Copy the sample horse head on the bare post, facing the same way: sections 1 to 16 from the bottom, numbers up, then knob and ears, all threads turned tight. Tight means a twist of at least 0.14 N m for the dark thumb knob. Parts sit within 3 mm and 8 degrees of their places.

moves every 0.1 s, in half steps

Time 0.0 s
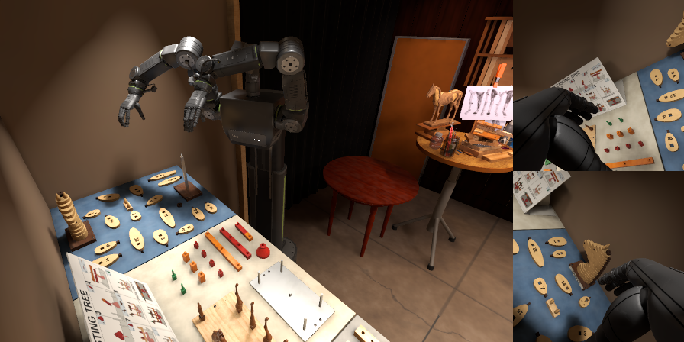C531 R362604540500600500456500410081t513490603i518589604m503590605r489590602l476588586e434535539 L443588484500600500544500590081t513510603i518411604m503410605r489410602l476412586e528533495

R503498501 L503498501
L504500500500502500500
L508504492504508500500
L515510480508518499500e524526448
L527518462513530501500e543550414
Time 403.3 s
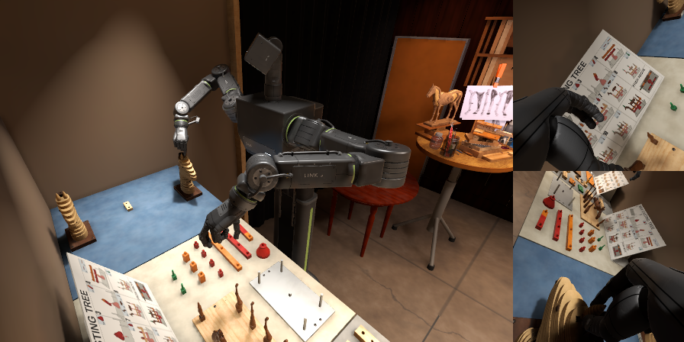C531 R414642535494600492516493402002t513529604i513550605m505538553r491536547l482535542e456570611 L477620372500600500595500530053t512493605i520428605m505428605r492467555l482467550e573579389

hold
R503504501
R501504502
R501504502t500510497
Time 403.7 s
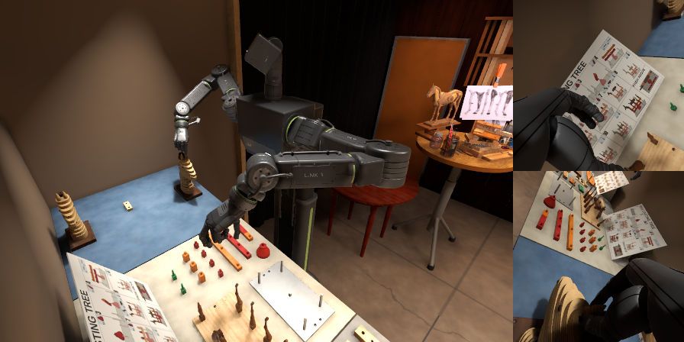C531 R414643535494600492516493402002t513529604i513550605m505538553r491536547l482535542e456570611 L477620372500600500595500530053t512493605i520428605m505428605r492467555l482467550e573579389

R501504502
R503504501
R503504501
R503506501
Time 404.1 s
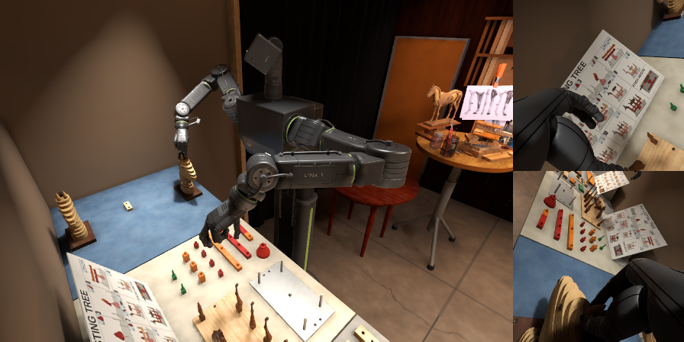C531 R414643535494600492516493402002t513529604i513550605m505538553r491536547l482535542e455570611 L477620372500600500595500530053t512493605i520428605m505428605r492467555l482467550e573579389

R501498502
hold
hold
hold
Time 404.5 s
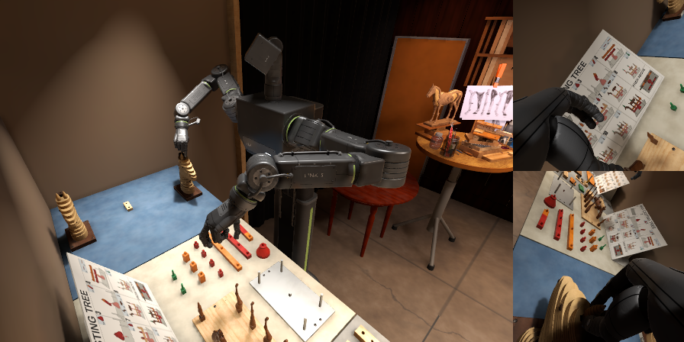C531 R414643535494600492516493402002t513529604i513550605m505538553r491536547l482535542e456570611 L477620372500600500595500530053t512493605i520428605m505428605r492467555l482467550e573579389

hold
hold
R503494501
R503488501502500499500
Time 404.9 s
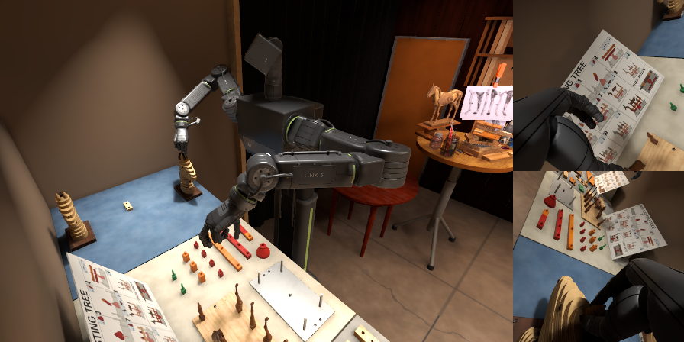C531 R414643535494600492516493402003t513528604i513550605m505538553r491536547l482535542e456570611 L477620372500600500595500530053t512493605i520428605m505428605r492467555l482467550e573579389

R503488501
hold
hold
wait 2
R498500501
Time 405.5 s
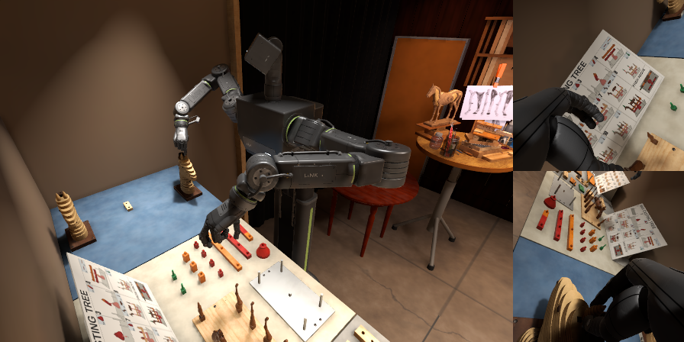C531 R414641535494600493516494401003t513528604i513550605m505538553r491536547l482535542e456570610 L477620372500600500595500530053t512493605i520428605m505428605r492467555l482467550e573579389

R496500502
R496502502
R498504501
hold
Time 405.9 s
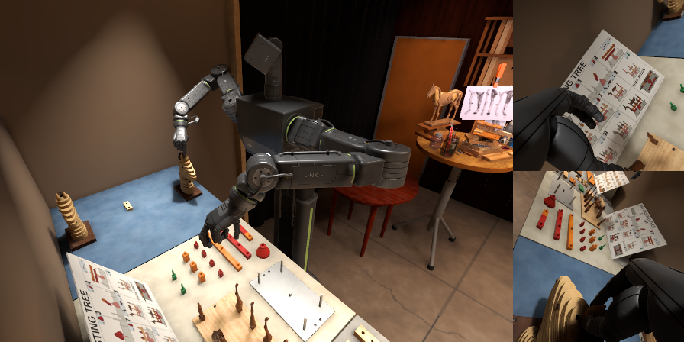C531 R413642535494600493516494401003t513528604i513550605m505538553r491536547l482535542e455570610 L477620372500600500595500530053t512493605i520428605m505428605r492467555l482467550e573579389

R503504501
R503504501
R503506501
hold
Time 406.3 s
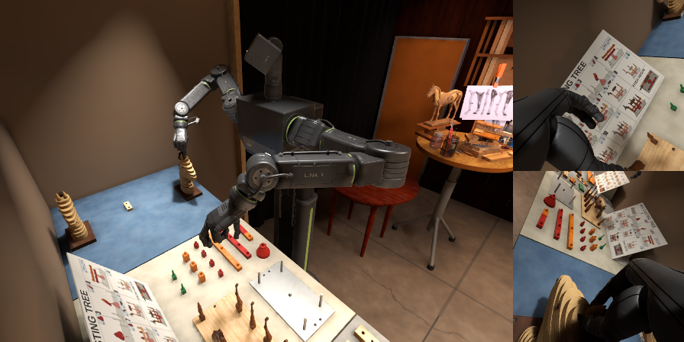C531 R413643535494600493516494401003t513528604i513550605m505538553r491536547l482535542e455570610 L477620372500600500595500530053t512493605i520428605m505428605r492467555l482467550e573579389

R503504501
R503506501
R503508501
R501498502
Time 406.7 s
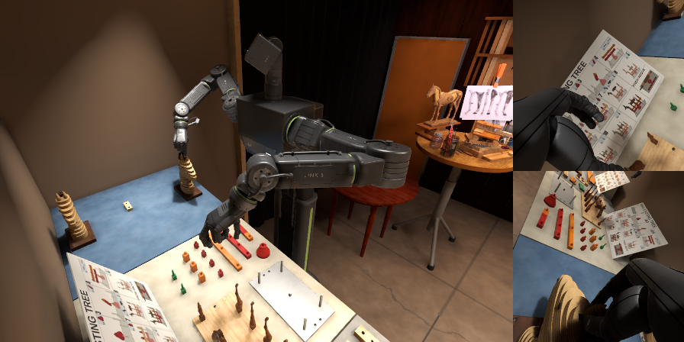C531 R413643535494600493516494401002t512529604i513550605m505538553r491536547l482535542e454570610 L477620372500600500595500530053t512493605i520428605m505428605r492467555l482467550e573579389

hold
hold
hold
hold
hold
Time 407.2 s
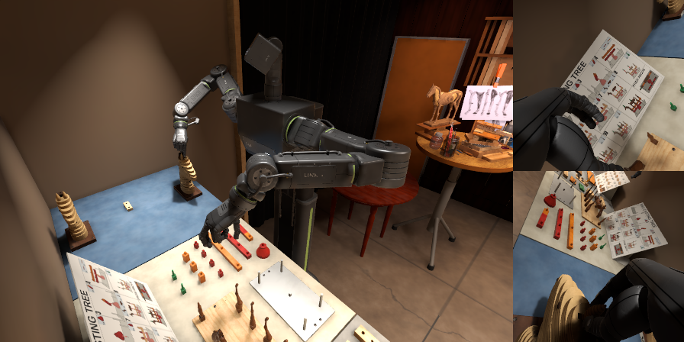C531 R413643535494600493516494401003t512528604i513550605m505538553r491536547l482535542e455570610 L477620372500600500595500530053t512493605i520428605m505428605r492467555l482467550e573579389

R504492500498502501500
R504488500
R503488501
hold
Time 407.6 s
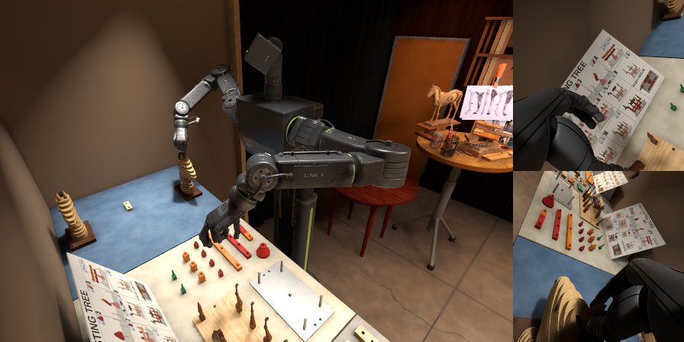C531 R413642535494600492515493401003t512528604i513549605m505538553r491536547l482535542e456570610 L477620372500600500595500530053t512493605i520428605m505428605r492467555l482467550e573579389

hold
R503498501
hold
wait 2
R504500500
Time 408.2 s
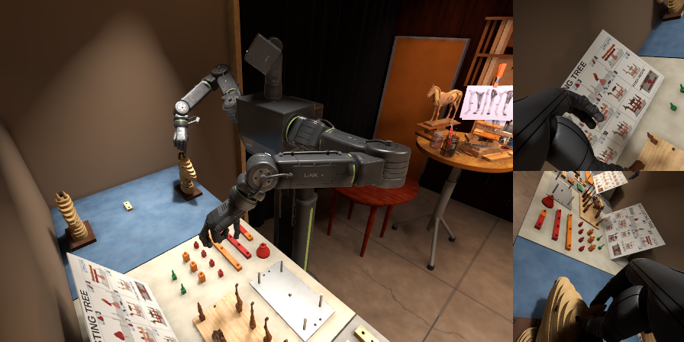C531 R413641535494600492515493401002t512529604i514548605m505538553r491536547l482535542e456570611 L477620372500600500595500530053t512493605i520428605m505428605r492467555l482467550e573579389

R504502498500498500500
R504504498t502511497i502489496
R503506501
hold
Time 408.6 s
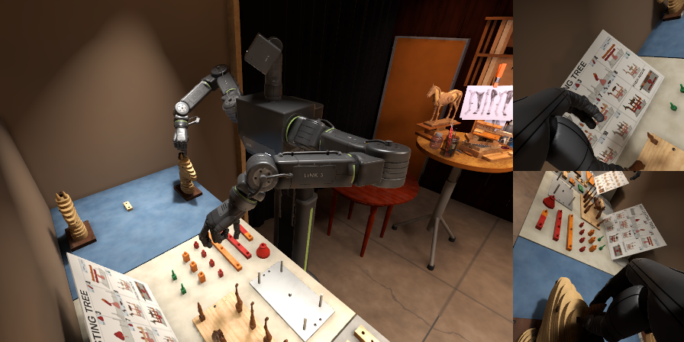C531 R414642535494600492516493402000t512529604i514547605m505538553r491536547l482535542e455570610 L477620372500600500595500530053t512493605i520428605m505428605r492467555l482467550e573579389

R503504503
R503504501
R503504501
hold
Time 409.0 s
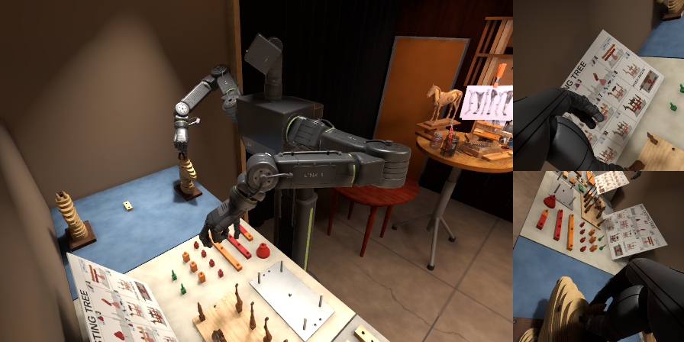C531 R414643535494600492516493402000t512529604i514547605m505538553r491536547l482535542e455570610 L477620372500600500595500530053t512493605i520428605m505428605r492467555l482467550e573579389

R501504502
R501506502
R503508501t503511496i501490496
R503510501
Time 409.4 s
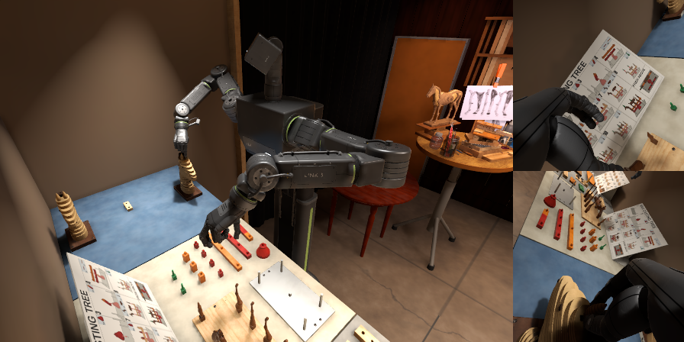C531 R414644535494600492516493402000t513530604i514547605m505538553r491536547l482535542e455571610 L477620372500600500595500530053t512493605i520428605m505428605r492467555l482467550e573579389

R503498501
hold
hold
hold
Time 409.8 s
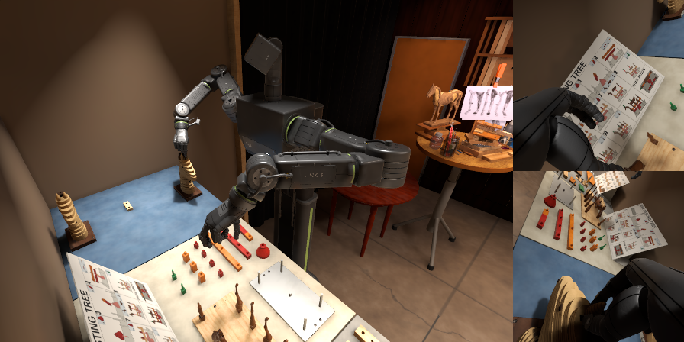C531 R414644535494600492516493402001t514529604i514548605m505538553r491536547l482535542e455571610 L477620372500600500595500530053t512493605i520428605m505428605r492467555l482467550e573579389

hold
hold
R500500500500496500500
R500500500500480500500
R500500500500468500500
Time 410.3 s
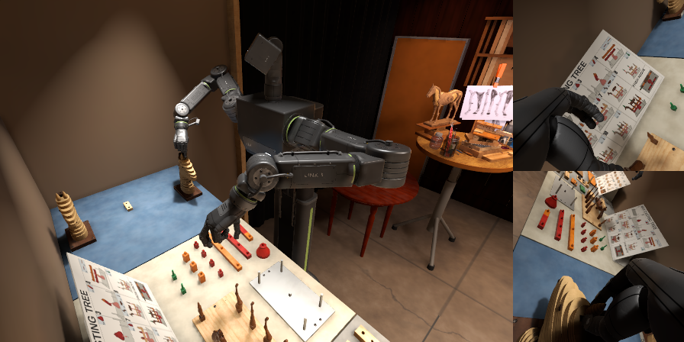C531 R414643535494600492519494402002t514529604i514549605m505538553r491536547l482535542e454571610 L477620372500600500595500530053t512493605i520428605m505428605r492467555l482467550e573579389

R502502499500472500500t500511497
R501504502
R503508501
R503508501
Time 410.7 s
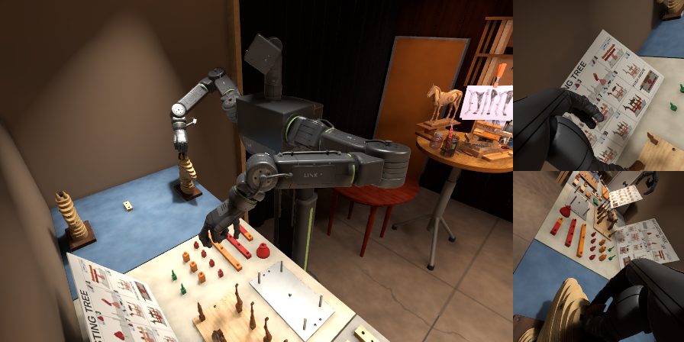C531 R414644535495600492531493405003t513528604i513549605m505538553r491536547l482535542e452573610 L477620372500600500595500530053t512493605i520428605m505428605r492467555l482467550e573579389

R503498501
Rt502513496
hold
hold
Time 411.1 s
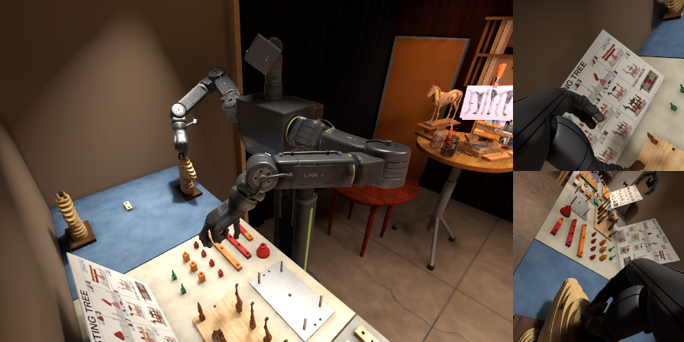C531 R414644535495600492531494405002t513528605i514549605m505538553r491536547l482535542e451573610 L477620372500600500595500530053t512493605i520428605m505428605r492467555l482467550e573579389

hold
hold
R501500502500502500500
R501500502501530502500
R501502502501560502500
